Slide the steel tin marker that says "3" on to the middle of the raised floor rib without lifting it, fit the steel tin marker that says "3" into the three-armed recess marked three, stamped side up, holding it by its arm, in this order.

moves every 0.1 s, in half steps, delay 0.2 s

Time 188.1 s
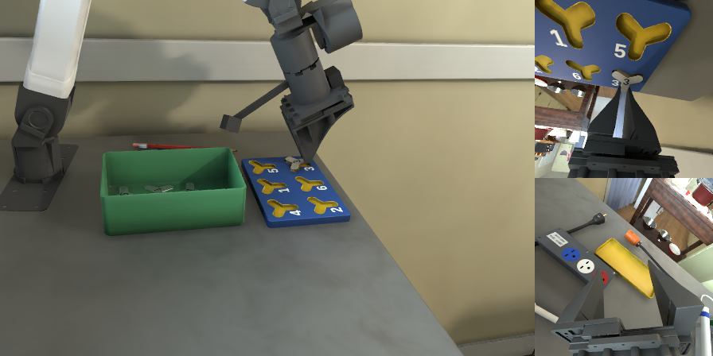C530 R500566252569547555572450452075 L523591427548587509477503597011

hold
hold
hold
hold
L504502501500498500507
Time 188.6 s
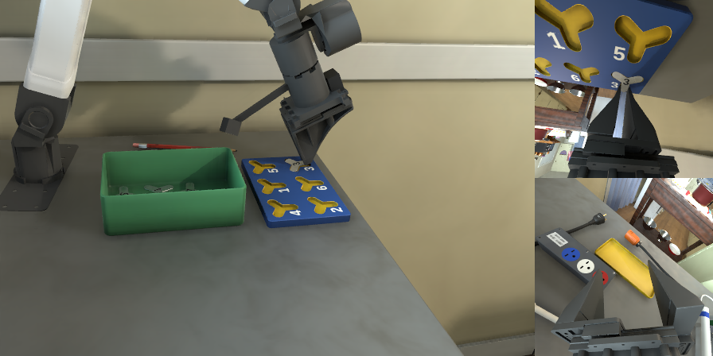C530 R500566252569547555572450452075 L523592427548587509477503597011

hold
hold
hold
L497496501
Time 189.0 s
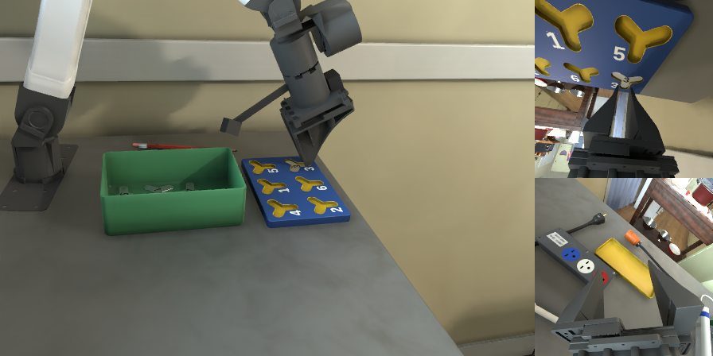C530 R500566252569547555572450452075 L523592427548587509477503597018

L491486501499498502500
L484468498499498504540
L476448495500498506540
L471434491500500506540
L468428490500500506531
L467436492500498506500
